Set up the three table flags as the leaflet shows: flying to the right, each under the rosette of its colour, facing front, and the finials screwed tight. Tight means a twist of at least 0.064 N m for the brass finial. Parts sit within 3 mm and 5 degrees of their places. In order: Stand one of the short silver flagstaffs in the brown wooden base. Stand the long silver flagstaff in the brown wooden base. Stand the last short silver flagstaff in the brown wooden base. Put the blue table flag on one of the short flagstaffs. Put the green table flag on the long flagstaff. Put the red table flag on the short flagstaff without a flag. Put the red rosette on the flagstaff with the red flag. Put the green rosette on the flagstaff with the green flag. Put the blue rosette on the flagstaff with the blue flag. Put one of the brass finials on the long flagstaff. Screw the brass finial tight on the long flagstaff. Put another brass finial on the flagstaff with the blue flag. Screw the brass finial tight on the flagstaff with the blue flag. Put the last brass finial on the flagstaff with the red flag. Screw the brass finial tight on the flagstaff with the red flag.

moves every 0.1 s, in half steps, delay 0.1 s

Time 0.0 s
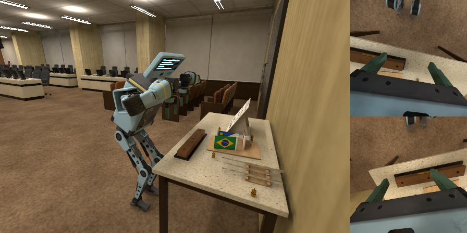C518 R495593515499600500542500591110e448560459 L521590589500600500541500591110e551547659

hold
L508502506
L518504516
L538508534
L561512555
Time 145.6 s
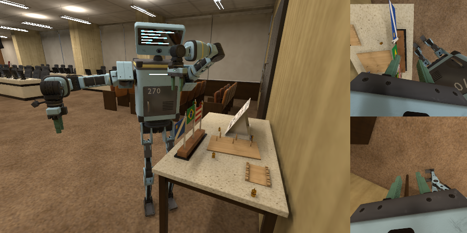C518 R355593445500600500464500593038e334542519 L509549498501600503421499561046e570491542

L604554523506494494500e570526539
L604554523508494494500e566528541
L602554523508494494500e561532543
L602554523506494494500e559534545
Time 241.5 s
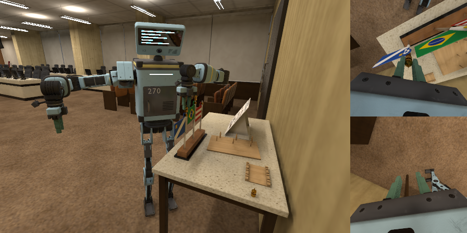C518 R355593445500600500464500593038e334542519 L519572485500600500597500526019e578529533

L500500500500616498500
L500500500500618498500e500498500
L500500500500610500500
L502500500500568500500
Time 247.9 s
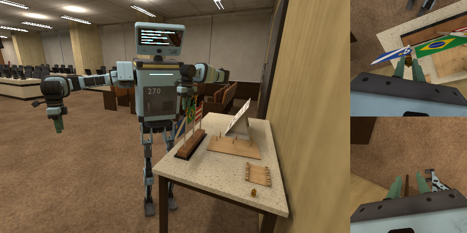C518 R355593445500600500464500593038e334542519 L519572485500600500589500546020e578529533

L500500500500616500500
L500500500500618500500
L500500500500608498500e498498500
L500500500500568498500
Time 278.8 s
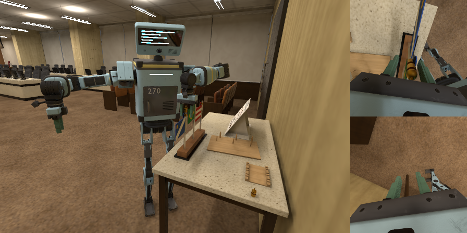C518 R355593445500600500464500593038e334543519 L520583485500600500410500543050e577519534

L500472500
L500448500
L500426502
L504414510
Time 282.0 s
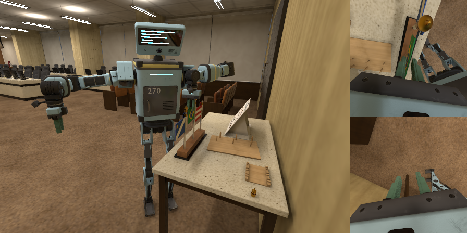C518 R355593445500600500464500593038e334543519 L527582504500600500408500539016e590517547

L500510500
hold
hold
L500500500500500500494
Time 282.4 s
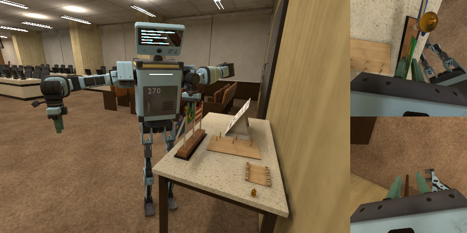C518 R355593445500600500464500593038e334543519 L527584504500600500408500539016e590518546

hold
hold
hold
L500500500500500500497
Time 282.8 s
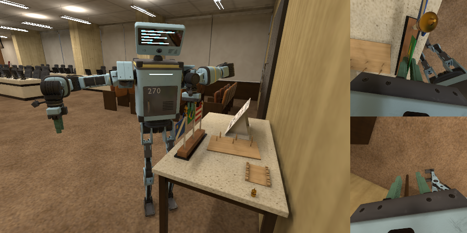C518 R355593445500600500464500593038e334543519 L527584504500600500408500539010e590518546

hold
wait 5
L498500500500502500500
L496500502500504500500
L496500502500506500500
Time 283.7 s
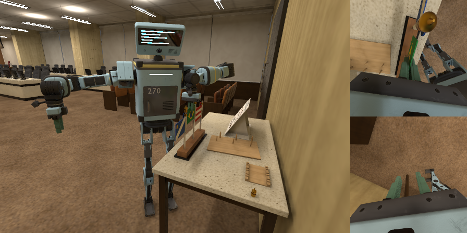C518 R355593445500600500464500593038e334543519 L527584504500600500408500540003e590518546

L496500502500506500500
L496500502
L498500502500500500506
hold
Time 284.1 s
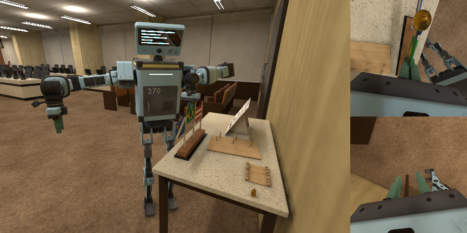C518 R355593445500600500464500593038e334543519 L526584504500600500410500543003e589518546

hold
hold
L500500500500500500512
hold
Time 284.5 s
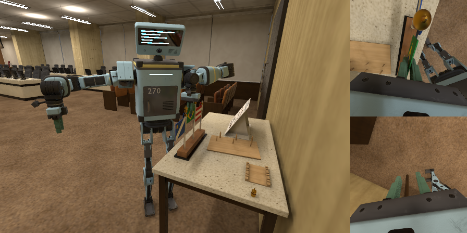C518 R355593445500600500464500593038e334543519 L526584504500600500410500543020e589518546

hold
hold
L500500500500500500494
hold
hold
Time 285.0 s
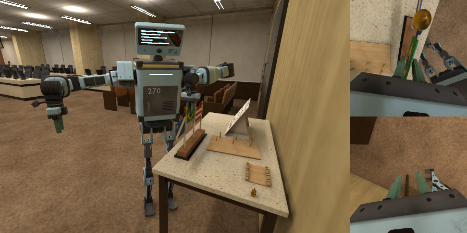C518 R355593445500600500464500593038e334543519 L526584504500600500410500543014e589518546

hold
L500500500500500500495
hold
hold
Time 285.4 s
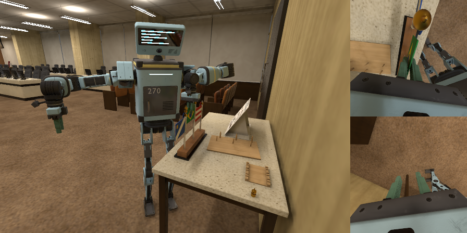C518 R355593445500600500464500593038e334543519 L526584504500600500410500543009e589518546

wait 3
L500500500500500500503
L500500500500500500503
L500500500500500500496
hold
hold
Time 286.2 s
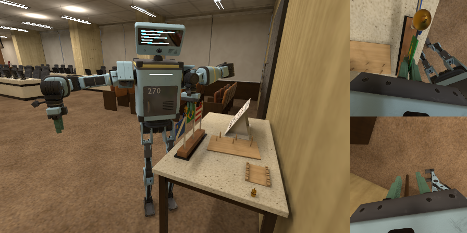C518 R355593445500600500464500593038e334543519 L526584504500600500410500543006e589518546

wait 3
L500500500500500500504
L500500500500500500504
L500500498500500500503
L502500498
hold
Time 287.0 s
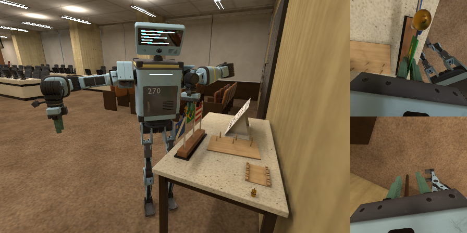C518 R355593445500600500464500593038e334543519 L526584504500600500410500543009e589518546

L504500500500498500500
hold
L502500498500498500503
L500500498500500500503
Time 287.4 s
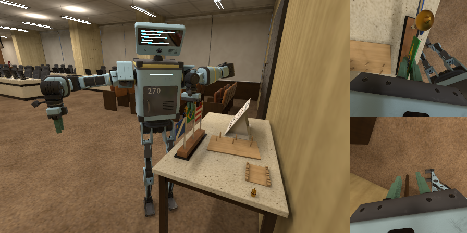C518 R355593445500600500464500593038e334543519 L527584504500600500409500542009e590518546

L500500500500500500496
hold
hold
L500500500500500500509
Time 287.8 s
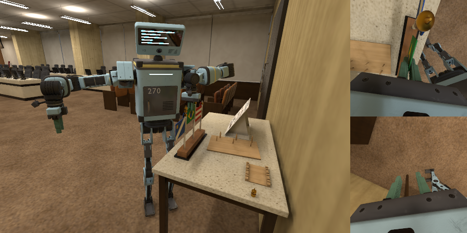C518 R355593445500600500464500593038e334543519 L527584504500600500409500542006e590518546

hold
hold
hold
L500500500500500500509
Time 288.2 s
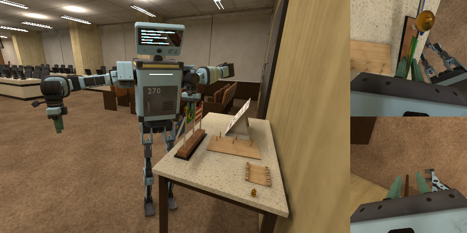C518 R355593445500600500464500593038e334543519 L527584504500600500409500542015e590518546

hold
hold
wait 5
L500486500
L500470500
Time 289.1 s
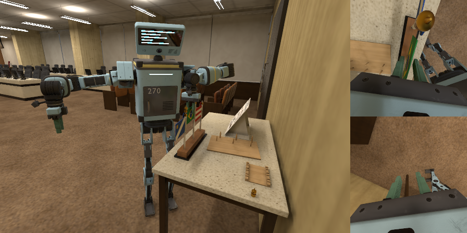C518 R355593445500600500464500593038e334543519 L527583504500600500409500542024e590518546

L500444500
L504428500
L520426498500506500500
L542440498500516500500
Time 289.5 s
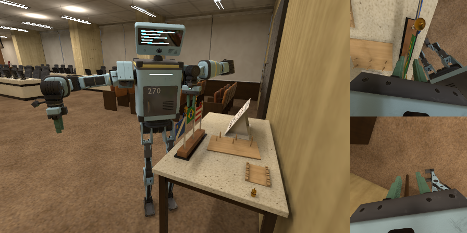C518 R355593445500600500464500593038e334543519 L528571504500600500409500542024e590513548

L576464497500528500500
L604486493500536500500e545512561
L620500493500542500500e545518565
L626502493500544500500
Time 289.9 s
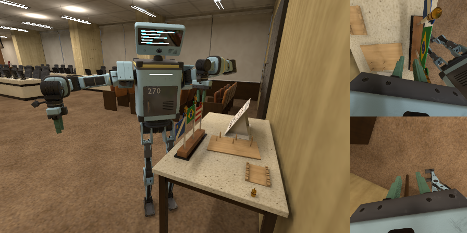C518 R355593445500600500464500593038e334542519 L549565503499600499423500564024e599514562

L628500494500546498500
L626500493500546498500
L622502493500544498500
L612504493500540498500
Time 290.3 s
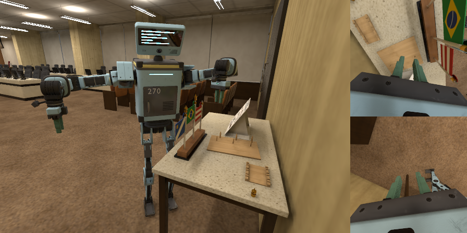C518 R355593445500600500464500593038e334542519 L576565503500600500449500586024e605520573

L584502493500530498500e506504520
L554502497500520500500
L526500498500510498500
hold
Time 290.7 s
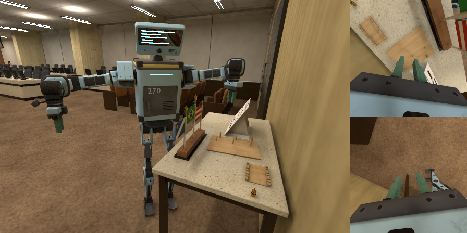C518 R355593445500600500464500593038e334543519 L590565502500600500463500593024e606521576

hold
L500498498500500500500
hold
hold
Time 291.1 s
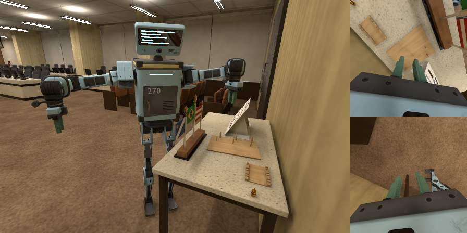C518 R355593445500600500464500593038e334543519 L590565502500600500464500593024e606520576

L498500500
B500500504
B501500511
B503499519
B504498527
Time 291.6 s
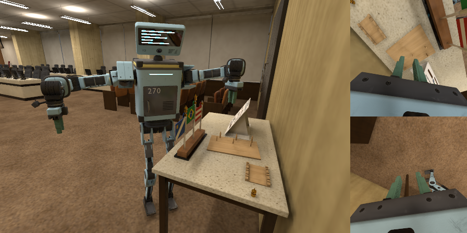C518 R357593443500600500462500593038e335543517 L591565504500600500462500593024e606520578

B505498535
B505498542
B506498549
B507497555
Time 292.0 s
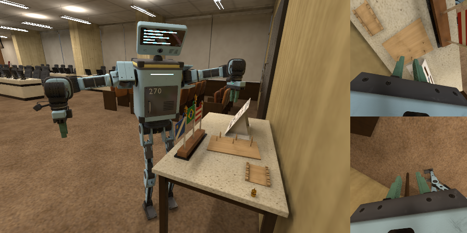C518 R371593430500600500453500588038e342543501 L597565514500600500453500588024e605520590

B508497561
B509497567
B509496571
B510496575
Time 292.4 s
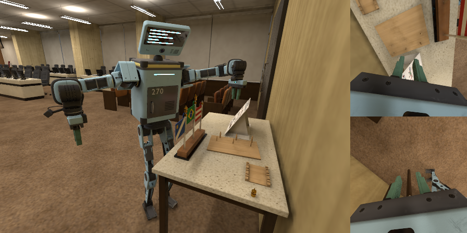C518 R404593410500600500436500577038e363543469 L608565538500600500436500577024e599520617

B510496578
B511496580
B511496582
B511497584
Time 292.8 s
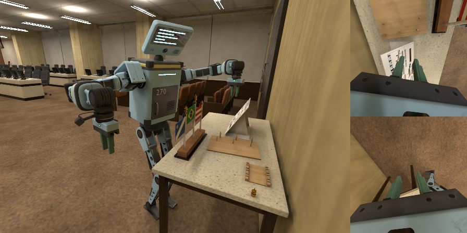C518 R440593396500600500421500562038e385543449 L613565564500600500422500562024e590520636

B511497584
B511496582
B511496581
B510496579
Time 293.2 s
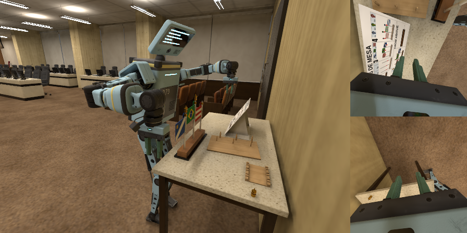C518 R493593390500600500407500537038e429543424 L612565600500600500407500537024e566520665

B510496576
B509497572
B509497568
B508497563
